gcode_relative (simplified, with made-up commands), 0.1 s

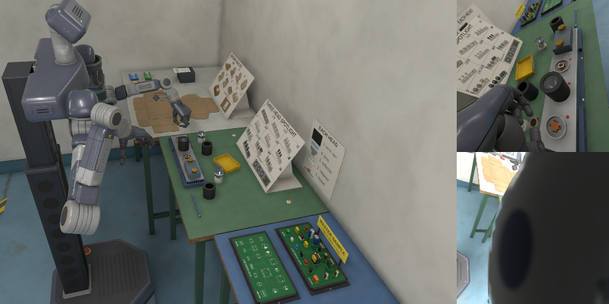R 211 -231 367, 0 0 -100, 68 73 1, 96, tips 15 -12 123, 21 106 124, 4 106 125, -13 107 122, -28 104 102. L 492 319 111, 0 0 -100, -59 81 0, 10, tips 18 -29 106, 17 -64 108, 6 -45 66, -10 -41 59, -21 -41 53. Base. Camera 161 -1283 1106, 29 77 -57, 95 -31 7

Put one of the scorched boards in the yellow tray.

T1 G91 G1 X-0.6 Y0.2 Z0.1
T2 G91 G1 X-0.6 Y0.0 Z0.3 A0.0 B0.0 C0.0 S0.0
M100 (base) 2.9 0.6 -0.9
